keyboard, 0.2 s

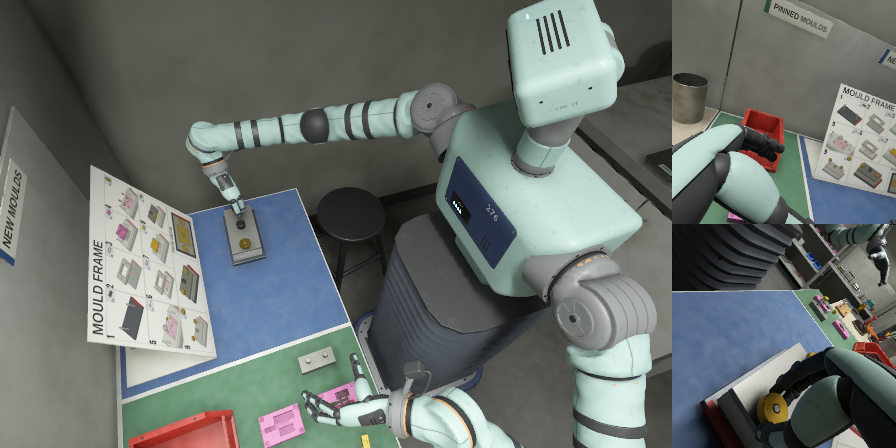R -241 816 640, 0 100 0, 53 0 -85, 24, tips 12 19 105, 20 55 106, 6 55 105. L 20 654 158, -49 44 75, 79 -15 60, 81, tips 13 10 103, 18 -89 104, 3 -89 105. Base. Camera 1682, 4 81 59, 100 -4 0

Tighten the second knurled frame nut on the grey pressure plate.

R> d1 e21 x15 thumb 2 8 -1 index -1 -1 -1 L> w1
